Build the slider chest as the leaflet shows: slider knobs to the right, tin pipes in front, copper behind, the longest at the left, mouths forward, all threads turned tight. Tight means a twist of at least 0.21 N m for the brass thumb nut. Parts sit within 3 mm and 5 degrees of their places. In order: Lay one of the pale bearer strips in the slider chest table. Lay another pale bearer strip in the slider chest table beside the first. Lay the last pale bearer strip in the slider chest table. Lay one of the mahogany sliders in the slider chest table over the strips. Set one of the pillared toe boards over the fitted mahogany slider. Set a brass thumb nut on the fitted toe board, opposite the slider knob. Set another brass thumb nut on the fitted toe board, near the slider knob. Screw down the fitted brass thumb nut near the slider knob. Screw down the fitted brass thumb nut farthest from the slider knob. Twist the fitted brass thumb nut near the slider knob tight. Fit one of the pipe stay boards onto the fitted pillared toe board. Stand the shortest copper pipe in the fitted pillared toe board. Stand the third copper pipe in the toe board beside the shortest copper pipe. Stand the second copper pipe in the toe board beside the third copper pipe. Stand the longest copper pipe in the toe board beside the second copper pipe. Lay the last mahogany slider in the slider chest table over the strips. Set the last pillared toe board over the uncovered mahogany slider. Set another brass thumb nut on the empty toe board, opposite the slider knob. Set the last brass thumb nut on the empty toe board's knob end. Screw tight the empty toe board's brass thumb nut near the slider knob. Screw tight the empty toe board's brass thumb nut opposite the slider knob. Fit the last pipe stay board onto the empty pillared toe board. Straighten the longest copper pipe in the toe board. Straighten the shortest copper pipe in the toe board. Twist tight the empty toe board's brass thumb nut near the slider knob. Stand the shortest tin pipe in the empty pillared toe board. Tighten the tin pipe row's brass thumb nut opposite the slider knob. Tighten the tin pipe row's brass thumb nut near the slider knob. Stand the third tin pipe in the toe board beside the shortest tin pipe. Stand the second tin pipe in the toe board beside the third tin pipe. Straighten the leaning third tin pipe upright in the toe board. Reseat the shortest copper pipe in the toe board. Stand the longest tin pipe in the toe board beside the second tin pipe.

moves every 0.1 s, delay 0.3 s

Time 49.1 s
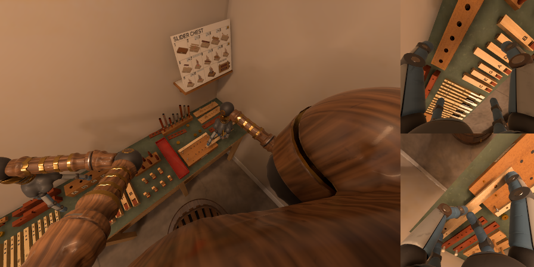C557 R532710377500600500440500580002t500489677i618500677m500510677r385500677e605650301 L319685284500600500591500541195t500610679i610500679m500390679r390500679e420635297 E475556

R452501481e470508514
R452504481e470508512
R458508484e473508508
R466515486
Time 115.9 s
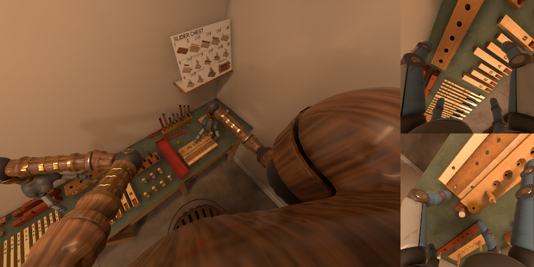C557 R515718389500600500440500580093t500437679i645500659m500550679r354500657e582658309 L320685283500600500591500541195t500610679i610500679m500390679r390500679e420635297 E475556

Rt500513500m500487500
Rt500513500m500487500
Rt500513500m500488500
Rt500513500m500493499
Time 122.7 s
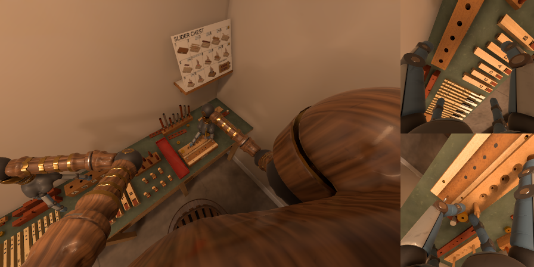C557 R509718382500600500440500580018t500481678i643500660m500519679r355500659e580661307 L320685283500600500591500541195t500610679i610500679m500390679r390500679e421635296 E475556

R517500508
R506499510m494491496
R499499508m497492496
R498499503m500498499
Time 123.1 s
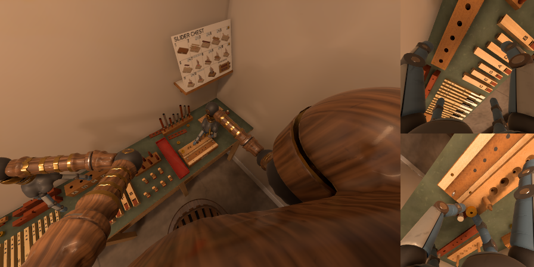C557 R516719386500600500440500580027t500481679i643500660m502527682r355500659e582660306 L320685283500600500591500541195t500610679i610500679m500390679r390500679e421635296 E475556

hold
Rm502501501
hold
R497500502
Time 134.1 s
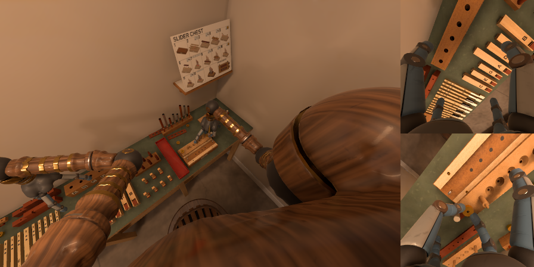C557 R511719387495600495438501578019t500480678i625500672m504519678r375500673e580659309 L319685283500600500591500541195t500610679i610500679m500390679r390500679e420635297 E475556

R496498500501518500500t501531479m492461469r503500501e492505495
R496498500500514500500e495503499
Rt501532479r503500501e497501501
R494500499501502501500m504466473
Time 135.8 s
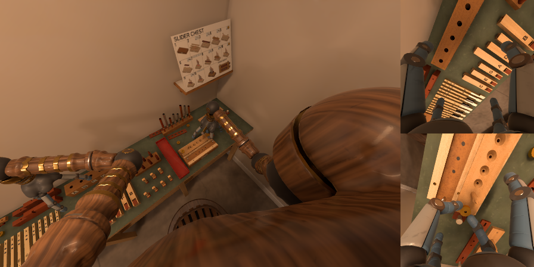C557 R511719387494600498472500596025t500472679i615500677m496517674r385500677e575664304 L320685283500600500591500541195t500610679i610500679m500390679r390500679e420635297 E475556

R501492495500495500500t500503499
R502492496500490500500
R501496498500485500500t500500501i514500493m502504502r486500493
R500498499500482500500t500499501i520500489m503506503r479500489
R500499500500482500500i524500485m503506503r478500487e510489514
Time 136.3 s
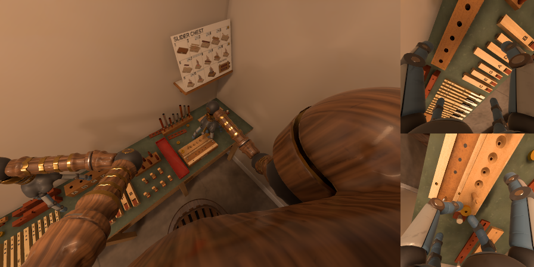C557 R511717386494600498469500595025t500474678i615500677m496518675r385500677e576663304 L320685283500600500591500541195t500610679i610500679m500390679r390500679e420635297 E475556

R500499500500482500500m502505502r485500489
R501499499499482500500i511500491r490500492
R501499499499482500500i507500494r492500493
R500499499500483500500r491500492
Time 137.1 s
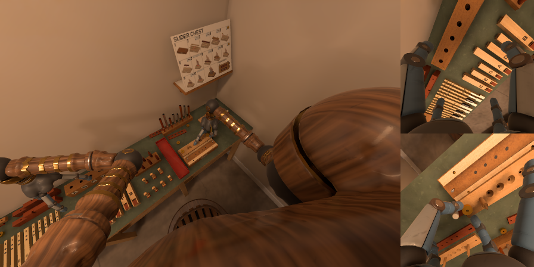C557 R511717386496600495425500567032t500474679i645500658m500526678r359500662e583657311 L320685283500600500591500541195t500610679i610500679m500390679r390500679e420635296 E475556

R500506499500495500500r498500498
R500503499500498500500r496500496
hold
hold
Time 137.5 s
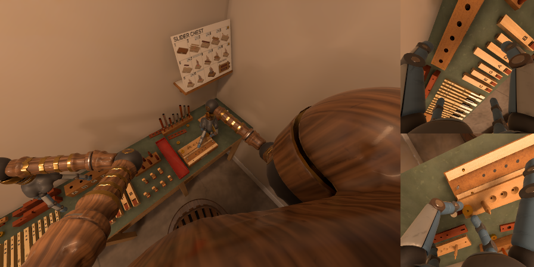C557 R511718387496600494412500548033t500474679i645500658m500527679r357500660e585654314 L320685283500600500591500541195t500610679i610500679m500390679r390500679e420635297 E475556

Rt500501500m500499500r498500498
Rt500506500m500494500
hold
Rt500506500m500494500r497500497
Rt500501499m500493499
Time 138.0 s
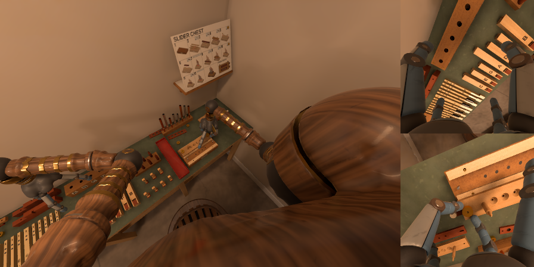C557 R511719387497600493412500547033t500474679i645500658m500526679r357500660e585654315 L320685283500600500591500541195t500610679i610500679m500390679r390500679e420635297 E475556

Rt500508496i499500501m500488494r497500497
Rt500520488i494500505m500472482r500501500
R500499498t500531480i492500506m501459468r504500503
Rt500532478i492500506m501458466r507500505
R499498498501505500500i492500506r507500505
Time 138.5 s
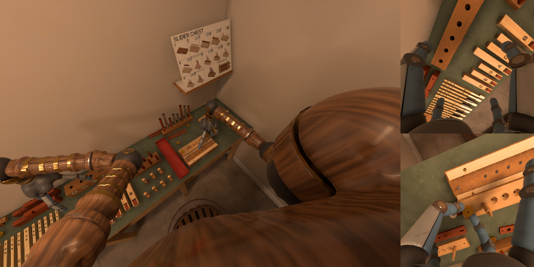C557 R511719387496600494412500547023t500478679i645500658m499521680r358500661e585654315 L320685283500600500591500541195t500610679i610500679m500390679r390500679e420635297 E475556

R497498497500512500500i492500506m505460468r504500503e496503498
R496499495500516500500i492500505m506462470r501500501
R494502495499517500500t500522484i492500505m505463471
R493501495499518501500i492500505
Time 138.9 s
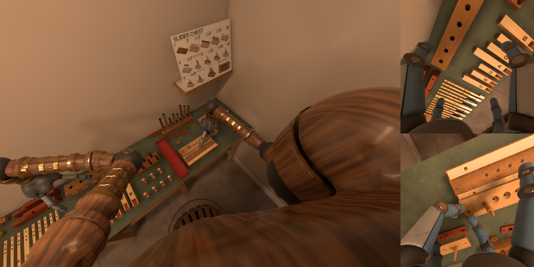C557 R512719387497600495413500550014t500483677i637500665m496516676r369500670e585654313 L320685283500600500591500541195t500610679i610500679m500390679r390500679e420635296 E475556

R492502495499518501500t500523484i492500505
R492502494499518501500i491500505r501500500
R491502494500518501500
R491502494500518502500
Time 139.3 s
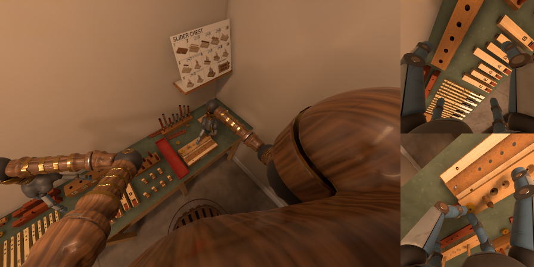C557 R512718388496600496426500567007t500487675i628500671m499514676r370500671e582657311 L319685283500600500591500541195t500610679i610500679m500390679r390500679e420635296 E475556

R490502493500518502500i497500501r505500503
R489502493500518502500i497500501r507500504e490508492
R489502494500518503500
R488502494500513503500
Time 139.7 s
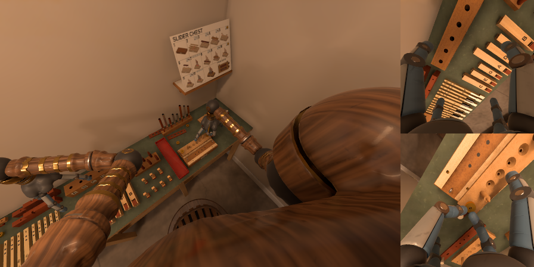C557 R513718388496600497449500586006t500487675i619500676m505513676r372500671e578660308 L319685283500600500591500541195t500610679i610500679m500390679r390500679e419635296 E475556

hold
R486502494m498470473r502500501
hold
Rr502500501
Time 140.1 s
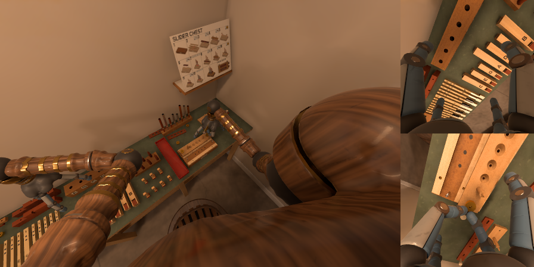C557 R514718389496600499471500596001t500488675i616500677m502509674r378500675e575663305 L319684283500600500591500541195t500610679i610500679m500390679r390500679e419635297 E475556

Rt500519487i504500498m498474478r498500499
Rt500505495i515500492m498492492r487500492
Rt500490503i522500487m498512503r483500490
R485502494500501503500t500486504i522500486m498518505r478500484
Rt500484506i518500487m499521508r486500490
Rt500483506m500512504r490500492
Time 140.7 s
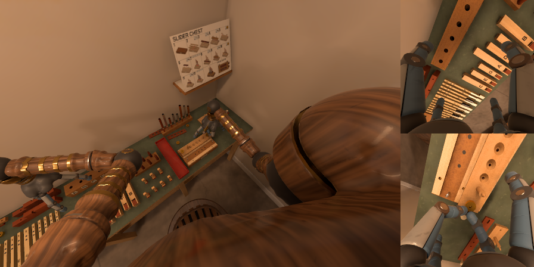C557 R514718388496600499472500596001t500487675i620500675m502509674r377500674e575663305 L319684283500600500591500541195t500610679i610500679m500390679r390500679e419635297 E475556

Rt500485506m500504501
Rt500484507
R497498496500499501500t500495503
R502492496500495501500t500504499
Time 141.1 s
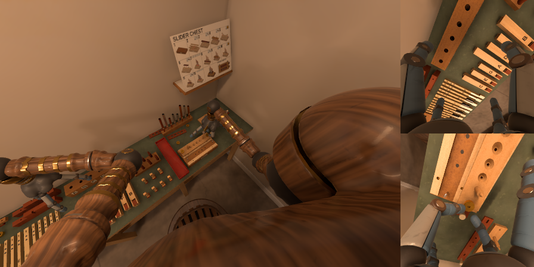C557 R513718389496600499472500596025t500481675i643500660m500525678r357500660e575663304 L319684283500600500591500541195t500610679i610500679m500390679r390500679e419635296 E475556

R503492496500490501500t500507497
R502496498500486500500t500506497
R501498499500483500500t500503499
R500499500500482500500
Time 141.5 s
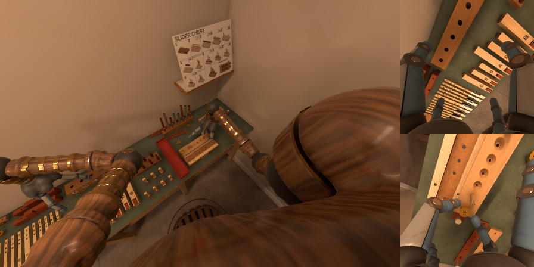C557 R511717387494600498468500595041t500467681i646500657m500527679r355500659e577663304 L320685283500600500591500541195t500610679i610500679m500390679r390500679e421635297 E475556

R500499500500482500500t500501500
R500499499500482500500e509489514
R501499499500482500500
R501499499500482500500
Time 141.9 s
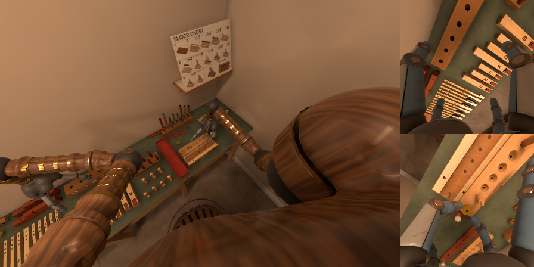C557 R511716386494600497446499584035t500473679i646500657m500527679r355500659e579661307 L320685283500600500591500541195t500610679i610500679m500390679r390500679e420635297 E475556

R500499499500482500500
R500499500500482500500
R500502500500486500500
R500507499500491500500
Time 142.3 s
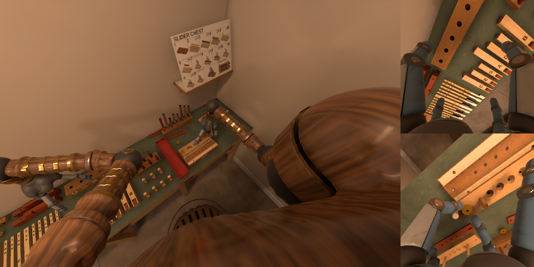C557 R511716386495600495425500566034t500473679i646500657m500527679r355500659e583657311 L320685283500600500591500541195t500610679i610500679m500390679r390500679e420635297 E475556

R500507498500495500500
hold
hold
R500499499500500500500
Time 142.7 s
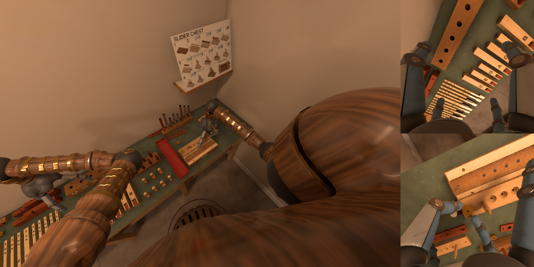C557 R512718386497600494413500548034t500473679i646500657m500527679r355500659e585654314 L320685283500600500591500541195t500610679i610500679m500390679r390500679e420635297 E475556

Rt500505500m500496500
hold
Rt500505500m500496500
Rt500505500m500495500
Rt500505500m500495500
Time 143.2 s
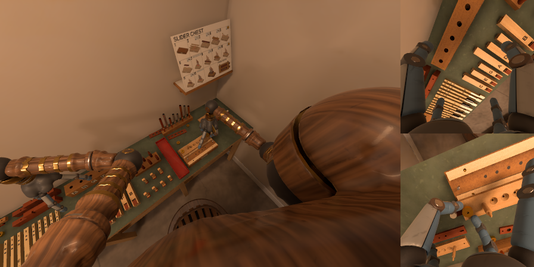C557 R512719386497600494412500547033t500474679i646500657m500526679r355500659e585654314 L320685283500600500591500541195t500610679i610500679m500390679r390500679e420635297 E475556

Rt500501499m500499499
Rt500513492i498500502m500481489r501500501
Rt500524484i494500505m500466476r505500504
Rt500531479i490500508m500457467r509500507
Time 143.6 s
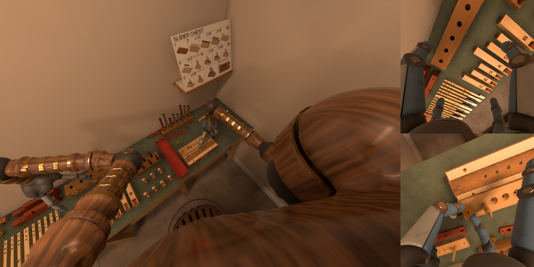C557 R512719386497600494412500547023t500479680i646500657m500522680r355500659e585654314 L320685283500600500591500541195t500610679i610500679m500390679r390500679e420635297 E475556

Rr509500507
R499498499500505500500i492500506r508500506
R498498499500512500500t500529480i492500506r508500506
R498498499500516500500i492500505r508500505
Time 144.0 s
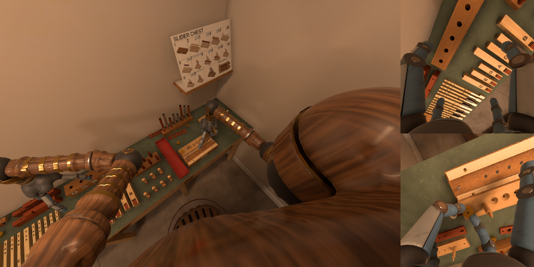C557 R512719386497600494412500547020t500481678i641500662m500521678r360500663e585654314 L320685283500600500591500541195t500610679i610500679m500390679r390500679e420635296 E475556

R497498499500518501500i492500505m497459469r508500505e493505496
R496498499500518501500i493500504r506500504
R495498498500518500500t500529479i492500504m500463471r507500504
R494501496500518500500
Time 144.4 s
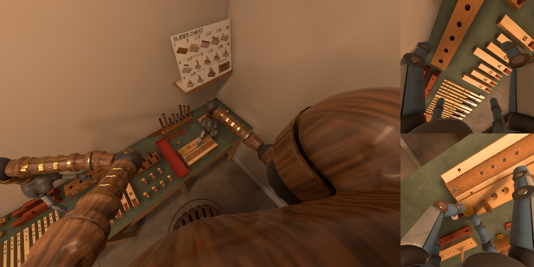C557 R512719387496600494419501559019t500481678i631500669m503520678r370500670e583656312 L320685283500600500591500541195t500610679i610500679m500390679r390500679e420635296 E475556

R493502496500517501500t500524483i494500503r502500501
R493502495500518502500i494500503m500467473r502500501
R492502495500518502500
R491502495500518502500
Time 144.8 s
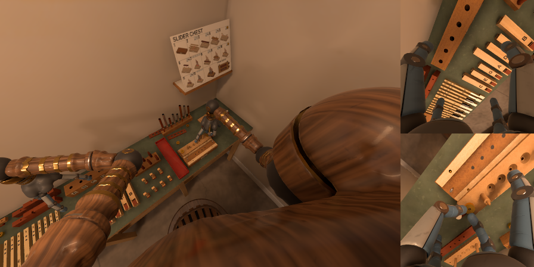C557 R512718388496600496441501581008t500485675i621500674m501514675r379500675e580658310 L319685283500600500591500541195t500610679i610500679m500390679r390500679e420635297 E475556

R490502495500518502500
R489502495500514502500e492505495
hold
hold
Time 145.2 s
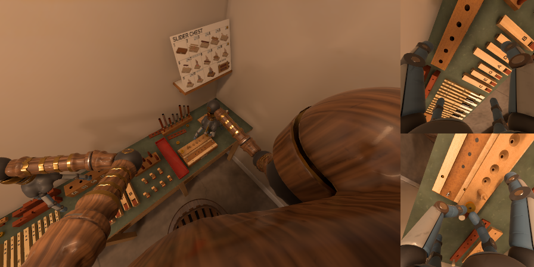C557 R513718388495600497461501592008t500486675i616500677m506513674r379500675e576662306 L319685283500600500591500541195t500610679i610500679m500390679r390500679e419635297 E475556

Rm494467473r501500500
Rt500520487i503500498m493471478r498500498
Rt500506495i515500492m493488491r487500492
Rt500492502i517500491m493507502r481500488
Rt500487504i521500486m493514505r480500487
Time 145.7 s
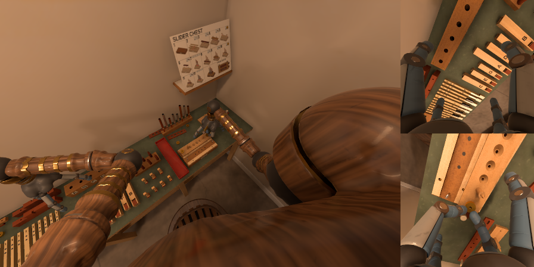C557 R513718388496600498472501596007t500486675i616500677m508513674r380500676e575662305 L319685284500600500591500541195t500610679i610500679m500390679r390500679e419635297 E475556

Rt500486505i516500489m494517507r485500488
Rt500486505i513500489m498511504r491500492
R491503495t500487506m499504501
Rt500494503r495500496
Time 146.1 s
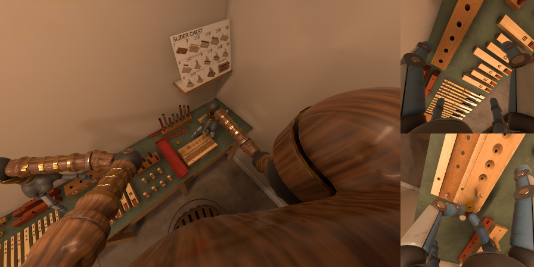C557 R513718388495600498472500596019t500481675i635500666m501520677r360500663e575662305 L319685283500600500591500541195t500610679i610500679m500390679r390500679e419635296 E475556

R502496498501499501500t500501500r495500496
R502491495501495500500t500505498
R502492495500490500500r497500497
R501496497500485500500t500503499
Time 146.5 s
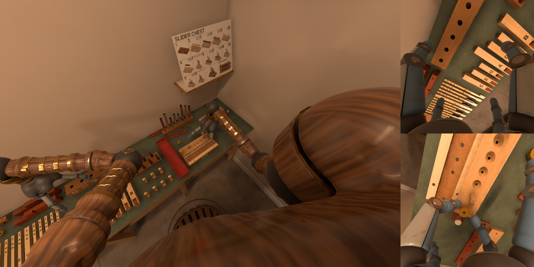C557 R511719387494600498472500596040t500468681i645500658m500527679r359500662e576663304 L320685283500600500591500541195t500610679i610500679m500390679r390500679e421635297 E475556

R500498499500483500500
R500499500500482500500t500501500
R500500500500482500500
R500499499499482500500
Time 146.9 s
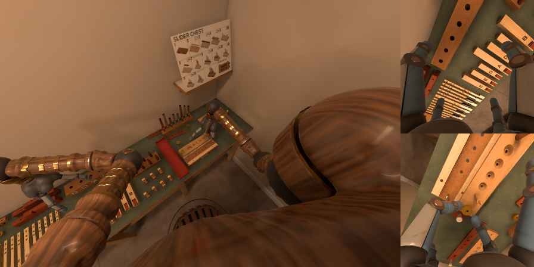C557 R511716386494600498455499589035t500472679i646500657m500527679r355500658e578662305 L320685283500600500591500541195t500610679i610500679m500390679r390500679e420635297 E475556

R500499499499482500500
R501499500500482500500e509489514
R500499499500482500500
R500499500500482500500
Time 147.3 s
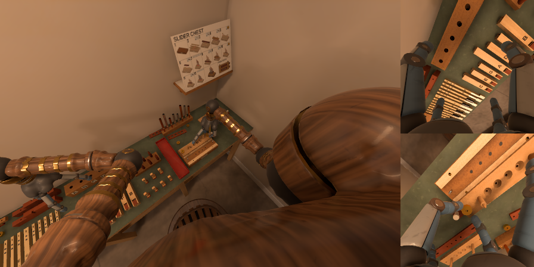C557 R511716386495600495432500574034t500473679i646500657m500527679r354500657e581659309 L320685283500600500591500541195t500610679i610500679m500390679r390500679e420635297 E475556

R500502499500485500500
R500507499500491501500
R500507499500496501500
R500503499500498500500
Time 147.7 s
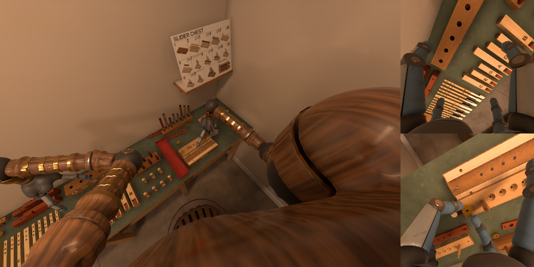C557 R511717386496600494416500555034t500473679i646500657m500527679r354500657e585655314 L320685283500600500591500541195t500610679i610500679m500390679r390500679e420635297 E475556

hold
hold
Rt500501500m500499500
Rt500505500m500495500
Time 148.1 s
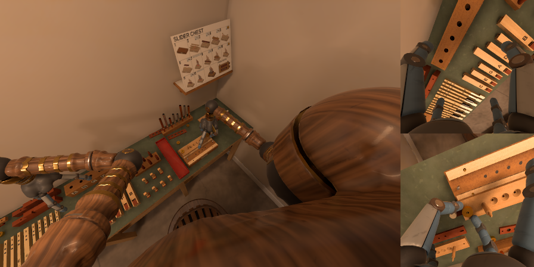C557 R511719386497600494411500546034t500473679i646500657m500527679r354500657e585654315 L320685283500600500591500541195t500610679i610500679m500390679r390500679e420635297 E475556

Rt500505500
Rt500505500m500495500
Rt500505500m500494500
Rt500501500m500494500
Rt500507496i500500501m500490495r501500501
Rt500519488i497500503m500473482r507500506
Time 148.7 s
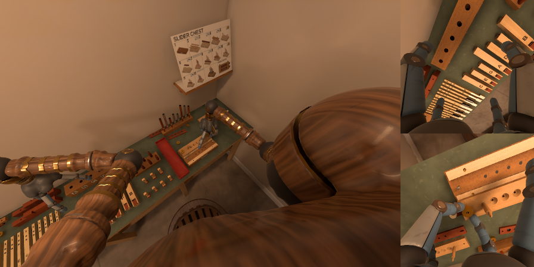C557 R511719387497600494412500547026t500478679i646500657m500523679r354500657e585654315 L320685283500600500591500541195t500610679i610500679m500390679r390500679e420635297 E475556

Rt500530479i493500506m500460468
R500499499500505500500t500531478i493500506m500458466r508500506
R499498499501512500500t500531479i492500506m500458467r508500506
R498498499501516500500i492500506m499458467r508500506
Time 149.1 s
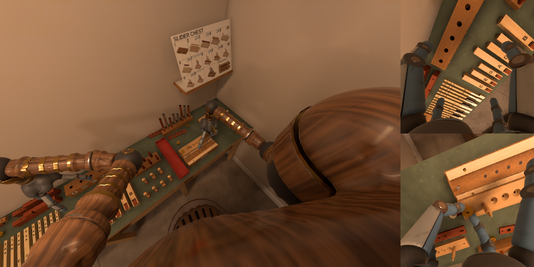C557 R511719387497600494412500547022t500479679i647500657m500521680r354500658e585654315 L320685283500600500591500541195t500610679i610500679m500390679r390500679e420635297 E475556

R498498499500518500500i492500506m497458467r508500505
R497498499500518500500i492500505r508500505e492505497
R495498498500518501500i492500505m500461469r508500505
R494498497500518501500i492500505m503463471r508500505
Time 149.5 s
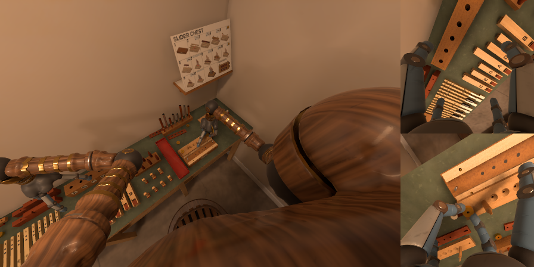C557 R511719387496600495419500559019t500480678i636500665m503520678r365500667e583656312 L320685283500600500591500541195t500610679i610500679m500390679r390500679e420635296 E475556

R494498496500518500500i492500505m501464471r509500505
R493498496500517500500i491500505m499462470
R493499496500517501500
R492499495500518501500m500466472r504500502
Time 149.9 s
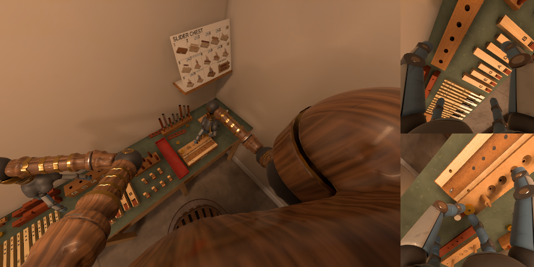C557 R512719388495600496436500577015t500481678i628500671m500516676r374500672e580659309 L319684283500600500591500541195t500610679i610500679m500390679r390500679e420635296 E475556

R491498495500518501500i497500501
R489499495500513501500i497500501m504475479r503500501e492504497
R488499498500506501500t500525482m503485487e496500502
R490503499500502501500t500525483m503483486e497500502
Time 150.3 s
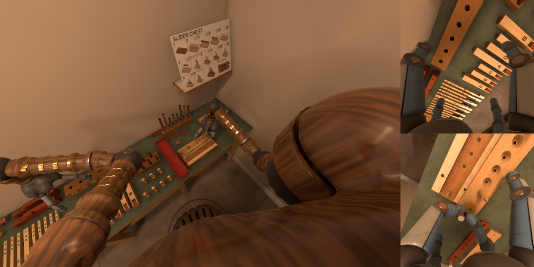C557 R513719388495600498461500592001t500484677i619500676m496505670r381500676e576662305 L319684283500600500591500541195t500610679i610500679m500390679r390500679e419635296 E475556

hold
hold
R491505500
hold
